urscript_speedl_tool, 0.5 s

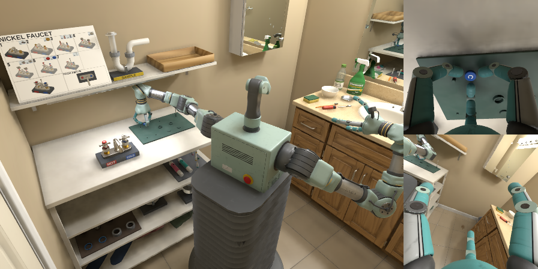R 628 567 1035, -52 9 85, 85 4 52, 142, tips 0 -82 147, 71 41 147, -71 41 147. L -368 847 1464, 0 100 0, 50 0 87, 32, tips 0 24 133, 21 -12 133, -21 -12 133. Base. Camera 861, -1 54 84, 100 1 0

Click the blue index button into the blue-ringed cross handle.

speedl(in_tool([0.000, 0.000, 0.000, 0.00, 0.00, 0.00]), a=5) # right
rq_move(0) # right
set_thumb([0.000, 0.000, 0.000]) # right
set_index([0.000, 0.000, 0.000]) # right
set_middle([0.000, 0.000, 0.000]) # right
speedl(in_tool([0.000, -0.001, 0.001, 0.01, -0.02, 0.00]), a=5) # left
rq_move(216) # left
set_thumb([0.000, -0.010, 0.000]) # left
set_index([-0.010, 0.004, 0.000]) # left
set_middle([0.010, 0.004, 0.000]) # left
set_base([0.000, 0.000, 0.000])
